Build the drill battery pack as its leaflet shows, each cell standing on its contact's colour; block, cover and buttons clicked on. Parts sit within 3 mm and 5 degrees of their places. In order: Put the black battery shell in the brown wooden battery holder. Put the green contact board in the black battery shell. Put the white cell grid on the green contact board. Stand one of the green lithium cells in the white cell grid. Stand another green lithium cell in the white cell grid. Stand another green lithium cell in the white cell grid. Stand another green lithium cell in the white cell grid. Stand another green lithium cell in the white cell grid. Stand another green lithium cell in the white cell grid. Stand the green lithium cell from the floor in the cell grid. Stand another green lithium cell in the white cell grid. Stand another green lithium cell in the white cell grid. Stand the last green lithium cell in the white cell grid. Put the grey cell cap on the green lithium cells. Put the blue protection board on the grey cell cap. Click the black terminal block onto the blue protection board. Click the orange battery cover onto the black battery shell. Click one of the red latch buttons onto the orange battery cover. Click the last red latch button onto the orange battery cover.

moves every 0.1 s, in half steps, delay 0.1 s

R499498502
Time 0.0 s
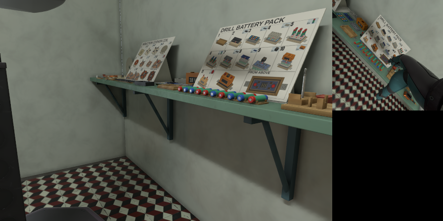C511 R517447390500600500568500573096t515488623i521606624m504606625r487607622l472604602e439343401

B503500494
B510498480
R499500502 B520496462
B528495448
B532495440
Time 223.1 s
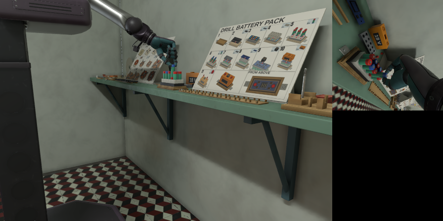C511 R506500508539577450583495556005t515533624i516560625m507545563r490543556l478541551e392413534

R500510497
hold
hold
hold
R500508497
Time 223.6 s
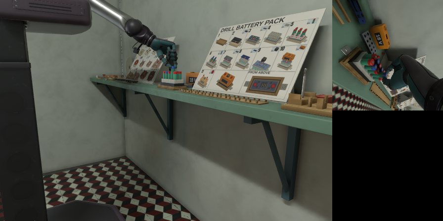C511 R506502508539577450583495555005t515533624i516560625m507545563r490543556l478541551e392415535

R500516497t501511497i502489496
R500516497t500504499i500496499
Rt500499500i500501500
Rt500497500i500503500
Rt500496500i500504500
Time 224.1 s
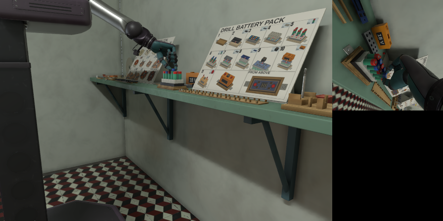C511 R506504508539577450583495555007t515531624i515562625m507545563r490543556l478541551e392418535

hold
Ri499503500m500500502r500498504l500500502
Rm500499507l500499503
Ri500501500m500500505r500498507l501498506
Rm499500503
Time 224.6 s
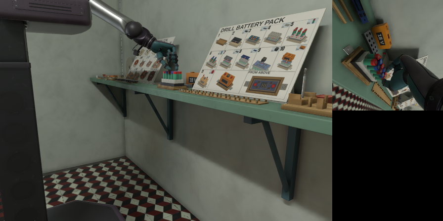C511 R506504508539577450583495555012t515528624i515566625m507544567r490541559l478541553e392418535

Rt500499500m499500502l500500503
Rr500500502l500500502
Rm500500502r500500502l500500502
Rm500500502r500500502
Rm500500502r500500502
R498492499t501487500i500513500m500500502l501500501
R498478499t501485500i500515500m500500502
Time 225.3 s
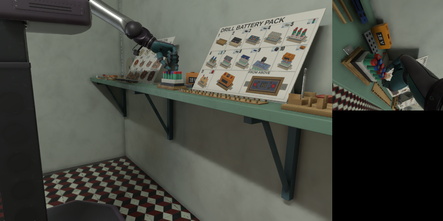C511 R506504508539577450583495555014t514527624i515567625m506543572r490540566l478540559e392418535

R506458509509500504500m500500502
R520440530522502514500
R534436551537502523500m500500501
R545442567547502531500
R547472571551502531500e655360444
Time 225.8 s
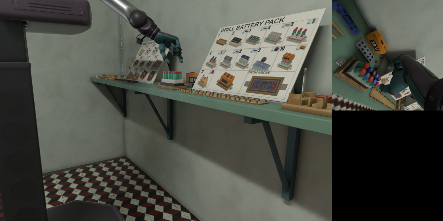C511 R509495515531587461584494554035t515512624i515581625m506543574r490540566l479539560e401400533

R546518568548502529500e643430460
R540564560543502525500
R533592553537500523500
R527596543533500520500
R523586535528500516500
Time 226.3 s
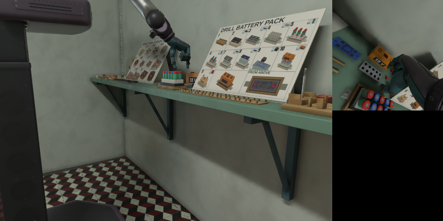C511 R518505530511599491586495551036t515512624i515581625m506543574r490540566l479539560e431386526

R516564525520502513500
R508536513512502507500
hold
hold
hold
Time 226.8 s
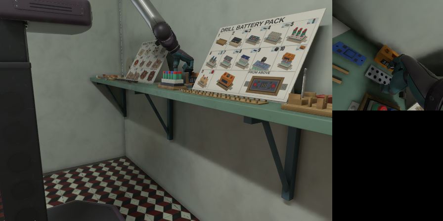C511 R520515535505600502587495550036t515512624i515581625m506543574r490540566l479539560e444394526

hold
R501516498
R501534498e503538512
R501548498e502552517
R501548498e501552516
R500532500e503538510
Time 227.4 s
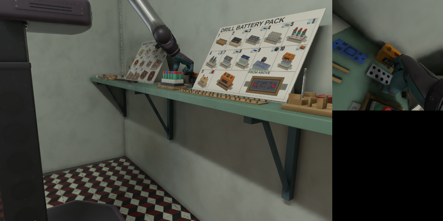C511 R521520535505600502587495550036t515512624i515581625m506543574r490540566l479539560e444399528

Re502518504
hold
Rt500507500i500494500
Rt500503500i500498500
Rt500508500i500494500m500500499r500500499l500500499
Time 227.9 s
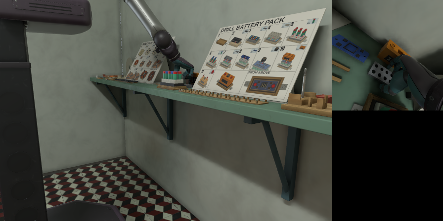C511 R521524535504600502587495550035t515512624i515580625m506543574r490540566l479539560e444403529

Rt501514499i501490499m500500497r500500497l500500497
Rt501517498i501486498
Rt501515498i501488498m500500497r500500497l501500497
Rt501515498i501487498m500500497r500500497l501500498
Rt501515498m500500497r500500497l500500498
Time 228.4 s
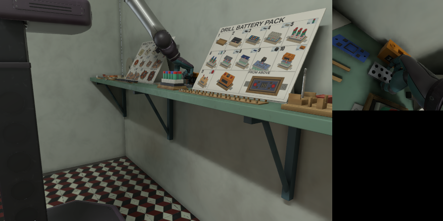C511 R521524535504600502587495550026t515518624i516574625m506543571r490540563l479540556e445403528

Rt501516497i501487497m500500497r500500497l500500498
Rm500500497r500500497l500500498
hold
Rm500500497r500501497l500501498
hold
R500488497
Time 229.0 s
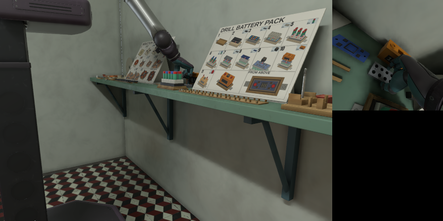C511 R521524535504600502587495550025t515518624i515573625m506544566r490540558l479540553e445403528

R500466497m500501498r499501499l500501499
R494436491e492442484
R487412478500498500500e485418476
R480398467t501515498r500502499
R475392461
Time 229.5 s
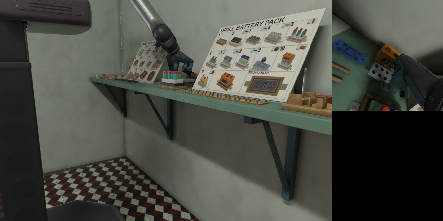C511 R520515534505600502586495550026t515519624i515574625m506545563r490542556l478541551e443395526

R469392454500498500500
R464396445500496500500e474396442
R458432436502496501500e475430461
R451488425502496501500
R454536428
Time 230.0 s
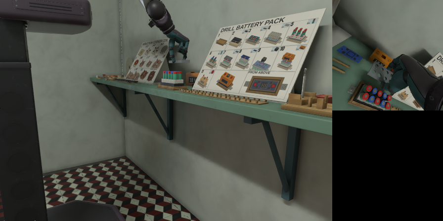C511 R513493524505600503585494552025t515519624i515574625m506545563r490543556l478541551e437373516

R464558442500498500500
R478552463500498500500
R489532479
hold
hold
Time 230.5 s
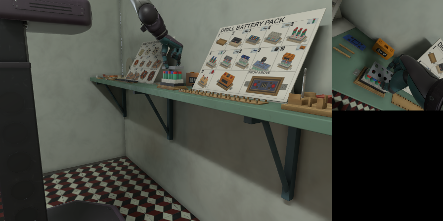C511 R506502513505600503584494553025t515519624i515574625m506545563r490543556l478541551e438381522

hold
hold
R500502500499500502500
R500504500499500504500
R500508500498500506500
R501508498
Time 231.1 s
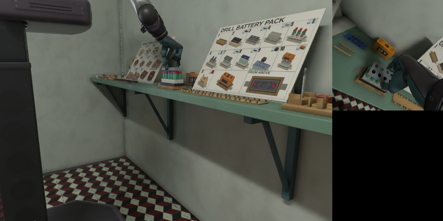C511 R506503513504600502584496553025t515519624i515574625m506545563r490543556l478541551e439382522

R501510498t500515497
R500510497
R498512499
R500510497
R500508497
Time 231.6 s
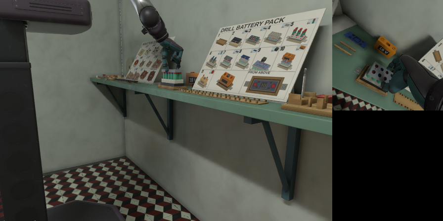C511 R506505513502600502585498553025t514519624i515574625m506545563r490543556l478541551e441383522

hold
R500502497
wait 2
Rt500507499i501493499
Rt500500501i500500501
Rt500498500i500502500
Rt500496500i500504500
Rt500496499i500504499
Ri500502500m500500501
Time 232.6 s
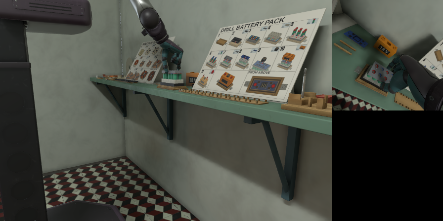C511 R506507513502600502585498553028t514517625i515576625m506545563r490543556l478541551e441384522

Ri500501500m500499505r500499502l501498503
Rt501499500i500501500m500500506r500498506l500498505
Ri500501500m500500506r500498504l500499504
Rm500500506r500498506l500500502
Rm500499505r500499505l501500502
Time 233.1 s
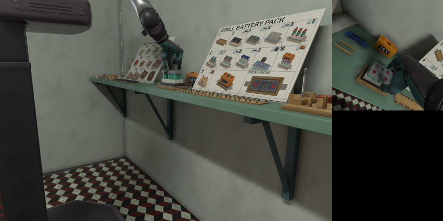C511 R506507513502600502585498553034t515513624i515580625m506544569r490541560l478540555e441384522

Rt500501500
Rm500500502l500500502
Rr500500501l500500502
R498494499
R498474499e488480493
R498454503i500499500l500500501
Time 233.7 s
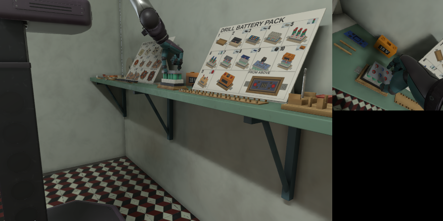C511 R506506514502600502585498553033t515514624i515580625m506543574r490540566l478539559e441384522

R500452533t500505500i500495500m500500499l501500500
R502462567t500501500i500500501m500500501l501500501
R503474598i500501500m500500501
R501482611499500502500i500502500m500500501
R502494617
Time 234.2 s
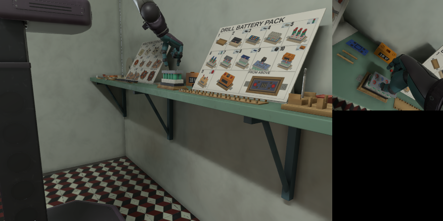C511 R506499523502600502585498553031t515515624i515579626m506543575r490540566l479539560e436376519

R502510617m500500499
R500530613499500502500e498538526
R500548606e501556536
R501560601e505566539
R501566594500502500500e512572537
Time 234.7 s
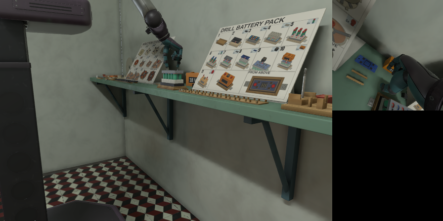C511 R507502548500600500585500553032t515515624i515579625m506544574r490540566l479539560e435379521

R501560581
R500550566
R499530542
R500514520
hold
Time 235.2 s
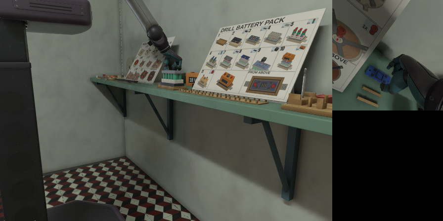C511 R507514565500600500585500553032t515515624i515579625m506544574r490540566l479539560e438391527

hold
hold
R500516497
R498534496
R498548496500498500500
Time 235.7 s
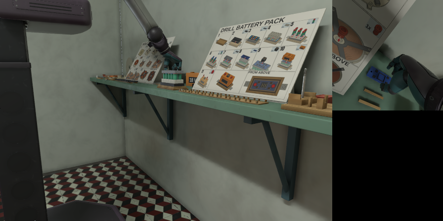C511 R507516566500600500585500553032t515515624i515579625m506544574r490540566l479539560e437393528

R500546497
R500532497
R500516497500500500500
hold
Rt500506500i500494500
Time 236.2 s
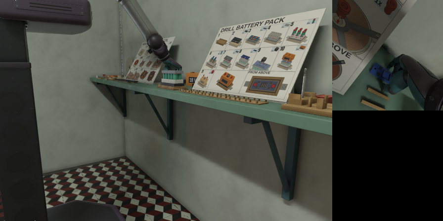C511 R507524566500600500585500553032t515515624i515579625m506544574r490540566l479539560e437401531

Rt500502500i500498500
Rt501506500i501494500m500500499r500500499l500500499
Rt501510499i501489499m500500497r500500497l500500497
Rt501513498i501487498m500500497
Rt501511498i501488498m500500497r500500497l501500497
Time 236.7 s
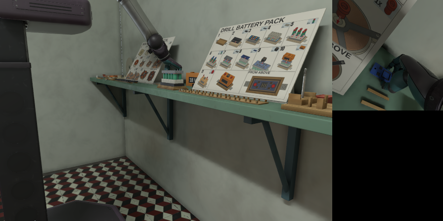C511 R507524566500600500585500553022t515522624i515573625m506544572r490540564l479540558e437401531

Rt500512498i501487498m500500497r500500497l501500498
Rm500500497l501500498
Ri501487497m500500497r500500497l500500498
Rt501512498m500500497l500500498
Ri502487497m500500497r500501497l500500498
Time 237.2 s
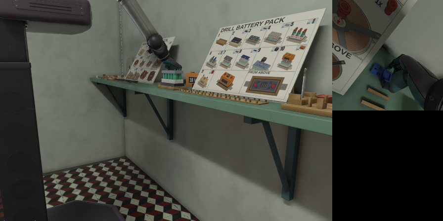C511 R507524566500600500585500553021t515522624i515572625m506544567r490540560l479540554e437401531

hold
Rm500501497l500501498
R500486497r499501498
R500464497
R500440483
R499428454t501513497r500502499l500501499
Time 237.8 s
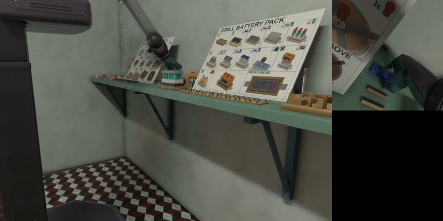C511 R507522566500600500585500553021t515522624i515572625m506545563r490541557l479541552e437399530

R498422423
R499420406
R497422398e491420458
R497428392e494426458
R497442385e497440460
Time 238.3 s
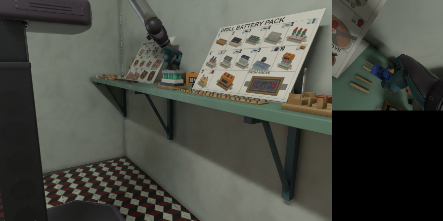C511 R507506552500600500585499553021t515522624i515572625m506545563r490543556l478542551e435382523

R496458379e504454468
R498478373e511476478
R497494372e518492489
R497512382e527514501
R499526406e530530510
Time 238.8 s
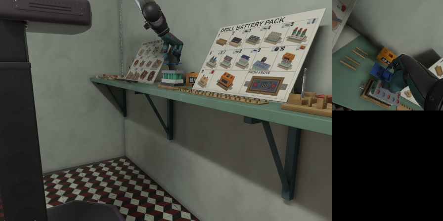C511 R506498526500600500585500553021t515522624i515572625m506545563r490543556l478542551e436374517

R499528439
R500518467
hold
hold
hold
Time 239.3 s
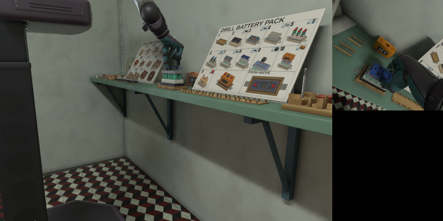C511 R506502513500600500585500553021t515522624i515572625m506545563r490543556l478542551e440379519

hold
R498502499
R498506499
R498510499
R498512499
R498510499
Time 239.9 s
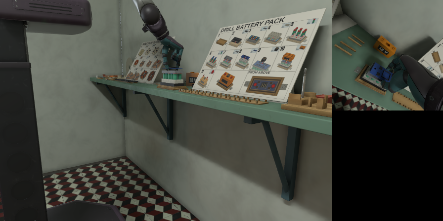C511 R506504513500600500585500553021t515522624i515572625m506545563r490543556l478542551e440380520

hold
R500502497
R500498497
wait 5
Rt501512498i501489498
R500500497t500505499i500495499
Rt500499500i500501500
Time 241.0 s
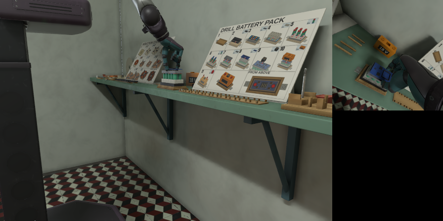C511 R506504513500600500585500553021t515522624i515572625m506545563r490543556l478542551e441381520

Rt500497500i500503500
Rt500496500i500504500
Rt500496500
Rm500500501
Rt500498500i500501500m500499505r500499502l500499501
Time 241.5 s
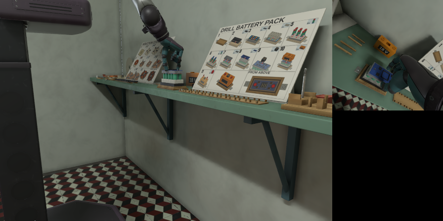C511 R506504513500600500585500553028t515517624i515577625m506545563r490543556l478542551e441381520

Rm500500506r500498506l500498505
Rm500500506r500498505l500499504
Rm500500506r500497505l501499506
Rm500499505r500498503
Rr500499503l501499504
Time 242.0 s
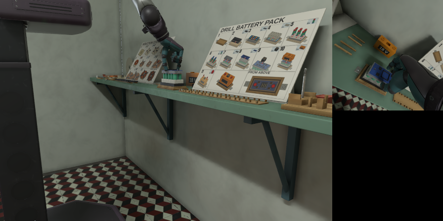C511 R506504513500600500585500553029t515516624i515577625m506544572r490539562l478540557e441381520

Rl500500502
hold
R500492497r500501501
R500470497r500501501
R502444497498500499500r500501501
R508420499491500496500
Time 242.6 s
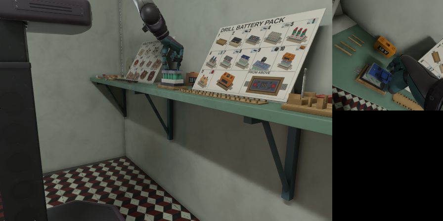C511 R506502513500600500585500553029t515516624i515577625m506543574r490540565l478539559e441379519

R518420499480498493500t500505500i500495500r500500501
R536450502465498486500
R550490503455496481500i500495500
R559524505447496477500t500504500i500496500
R560542503443496476500i500496500
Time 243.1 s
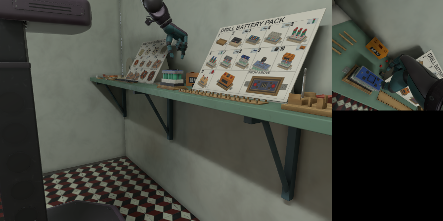C511 R513492513509597479584504554022t515521624i515572625m506543574r490540566l478539559e434369513

R560550503441496475500t500504500
R559560502445496476500t500502500i500497500
R552578501451496478500t500500501i500499500
R540592500460496483500t500502500i500497500
R526592499474498488500t500501500i499500500
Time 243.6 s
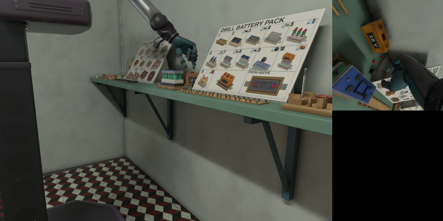C511 R526504513524579443584513553017t515524625i515568625m506543574r490540566l478539559e432390528

R514576498486498492500
R507546498i500501500
R502522497
Re506504499
R500502497500500500500
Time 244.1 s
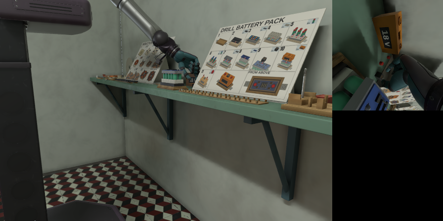C511 R529516512528572436584514553016t515525624i515568625m506543574r490540566l478539559e431410534

hold
hold
hold
R504512488
R509526479500498500500
R511538473
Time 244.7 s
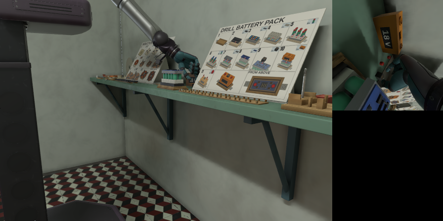C511 R530516512528572436584514553016t515525624i515568625m506543574r490540566l478539559e432410534

R511536473
R507524480
hold
R499504494
Rt500505500i500495500
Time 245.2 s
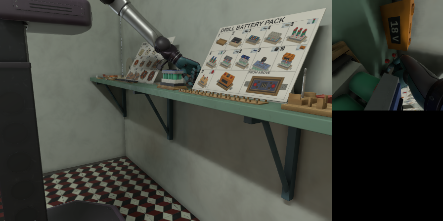C511 R532523508529572436583514553016t515525624i515568625m506543574r490540566l478539559e432419535

hold
Rt500505500i500495500
Rt500505500i500495500
Ri500495500
Rt500507498i501492498r500500499
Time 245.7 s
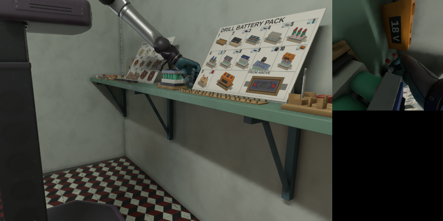C511 R531523508529572436583514553008t515530625i515564626m506543574r490540566l478539559e432420535

Rt502523491i504477490m500500498r500500497l501500498
Rt504536482i507465481m500500497
Rt505539480i508463479m500500497r500500497l501500497
Rt506539480i508463479m500500497r500500497
Rm500500497r500500497l500500498
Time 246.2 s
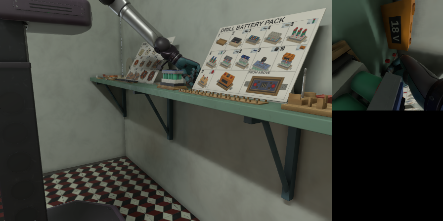C511 R531523508529572436583514553005t515533624i516561625m506543572r490540564l479539558e432420535

Rm500500497r500500497l500500498
Rm500500497r500500497l500500498
hold
Rm500500497r500501498l500501498
R501482498
R500452497m500500497r500501498l500501498
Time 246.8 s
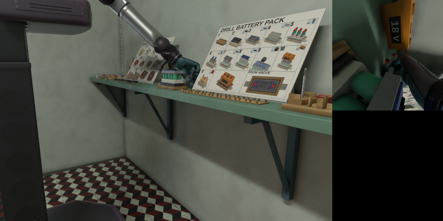C511 R531523508529572436583514553004t515533624i516561625m507544566r491540558l479540553e432420535

R493422500
R476406502
R464398508m500501499r499501499l500501499
R456392509
R448392509
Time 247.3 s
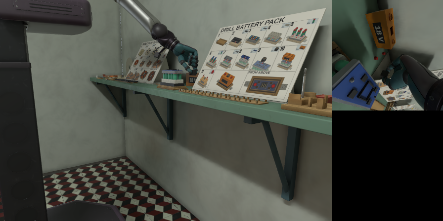C511 R528506509529572437583513554005t515533624i516561625m507544563r490541556l478541551e429404533

R440398510r500502500
R428432513
R415486519500502500500
R418534518
R434558515
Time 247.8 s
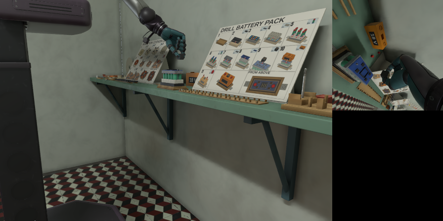C511 R513492513529572437583513553005t515533624i516561625m507545563r490543556l478542551e418383527

R460552507
R479530501
hold
R497502498
R500500497
